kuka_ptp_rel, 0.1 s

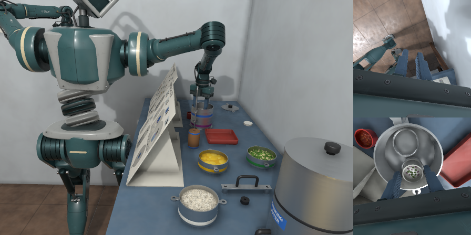R joints 58 128 -89 129 -89 58 -144, 161 -501 104, 1 1 -100, -59 -81 -1, 48. L joints 128 46 -114 98 -64 92 101, 451 231 320, -1 0 -100, 80 -59 -1, 18. Torso joints 361. Base. Camera -994 -333 521, 93 -4 -38, -3 -100 5

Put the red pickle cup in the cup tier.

R: PTP_REL {A1 0.73, A2 1.49, A3 2.75, A4 0.33, A5 2.37, A6 2.86, A7 -1.13}
L: PTP_REL {A1 -0.10, A2 0.00, A3 -0.05, A4 0.06, A5 -0.08, A6 -0.13, A7 0.03}
SET_torso({t1 1.1})
